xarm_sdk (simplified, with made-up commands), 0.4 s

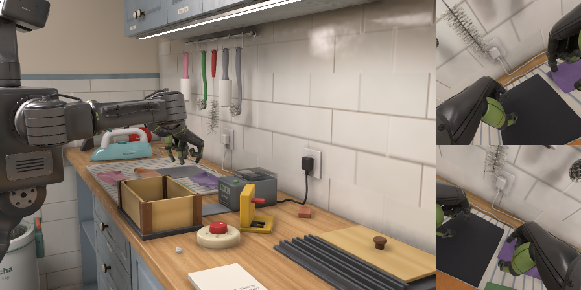R 640 42 82, 6 23 -97, 96 -27 0, 27, tips 15 18 125, 15 76 125, 6 44 74, -10 41 66, -21 39 59. L 685 173 69, 8 -17 -98, -96 27 -13, 20, tips 15 -23 124, 16 -71 125, 6 -44 75, -10 -40 66, -21 -39 59. Base. Camera -303 -1184 406, 65 74 -17, 75 -66 -1
right.set_servo_cartesian([639.8, 42.3, 82.1, -179.8, -13.6, 74.3])
right.set_gripper_position(241)
right.move_thumb(14.5, 17.7, 124.5)
right.move_index(15.2, 76.0, 125.4)
right.move_middle(6.2, 44.0, 74.0)
right.move_ring(-9.8, 40.6, 65.6)
right.move_little(-21.0, 39.1, 59.4)
left.set_servo_cartesian([685.3, 173.4, 69.1, -172.7, -8.3, -106.7])
left.set_gripper_position(177)
left.move_thumb(15.1, -22.6, 124.3)
left.move_index(15.6, -71.3, 125.3)
left.move_middle(6.2, -43.8, 74.8)
left.move_ring(-9.9, -40.1, 66.4)
left.move_little(-21.5, -39.2, 59.3)
base.move(0.0, 0.0, 0.0)

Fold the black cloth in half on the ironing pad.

right.set_servo_cartesian([653.0, 76.5, 76.8, -179.9, -13.8, 74.3])
right.set_gripper_position(243)
right.move_thumb(14.6, 17.5, 124.5)
right.move_index(15.2, 76.1, 125.4)
right.move_little(-20.7, 39.0, 59.5)
left.set_servo_cartesian([692.1, 209.7, 74.1, -179.4, -13.4, -106.1])
left.set_gripper_position(244)
left.move_thumb(15.1, -17.9, 124.3)
left.move_index(14.6, -76.3, 125.3)
left.move_middle(6.2, -43.7, 74.7)
left.move_ring(-9.9, -40.2, 66.6)
left.move_little(-21.2, -39.2, 59.7)
